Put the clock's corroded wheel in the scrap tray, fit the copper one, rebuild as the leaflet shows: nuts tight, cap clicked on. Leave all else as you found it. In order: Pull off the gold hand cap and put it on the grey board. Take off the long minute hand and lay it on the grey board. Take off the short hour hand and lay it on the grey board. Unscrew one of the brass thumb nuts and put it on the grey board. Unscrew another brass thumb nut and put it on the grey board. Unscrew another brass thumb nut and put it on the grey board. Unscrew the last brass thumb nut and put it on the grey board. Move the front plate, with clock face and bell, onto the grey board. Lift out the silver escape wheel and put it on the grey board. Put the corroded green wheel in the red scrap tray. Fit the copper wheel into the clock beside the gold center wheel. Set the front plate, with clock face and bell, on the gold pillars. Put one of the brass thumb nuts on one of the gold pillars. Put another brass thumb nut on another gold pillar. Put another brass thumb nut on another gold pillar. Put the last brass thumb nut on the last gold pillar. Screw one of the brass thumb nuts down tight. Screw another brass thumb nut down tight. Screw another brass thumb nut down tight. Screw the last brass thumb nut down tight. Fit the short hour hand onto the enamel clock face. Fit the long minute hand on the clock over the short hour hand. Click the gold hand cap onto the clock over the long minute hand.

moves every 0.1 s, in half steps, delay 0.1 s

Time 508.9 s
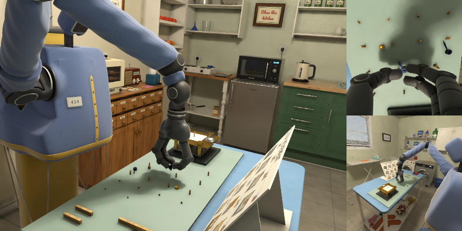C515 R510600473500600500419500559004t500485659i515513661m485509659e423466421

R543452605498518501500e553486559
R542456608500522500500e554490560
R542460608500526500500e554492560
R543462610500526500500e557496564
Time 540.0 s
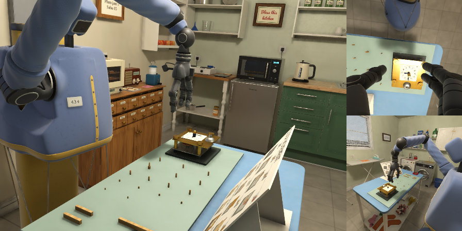C515 R512560530500600500540499592090t500443677i515555678m485556678e438454449

hold
hold
hold
hold
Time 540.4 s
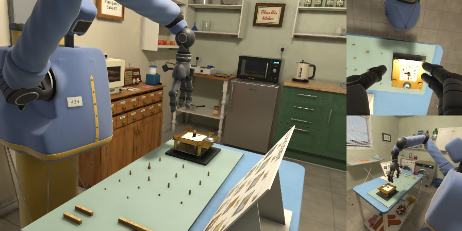C515 R512560530500600500540499592090t500443677i515555678m485556678e438454449

hold
hold
hold
hold
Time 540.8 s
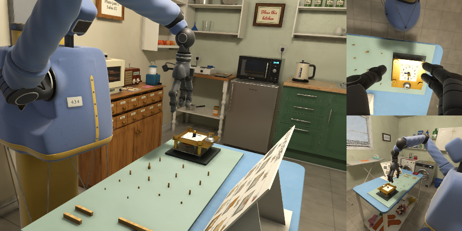C515 R512560530500600500540499592090t500443677i515555678m485556678e438454449

done
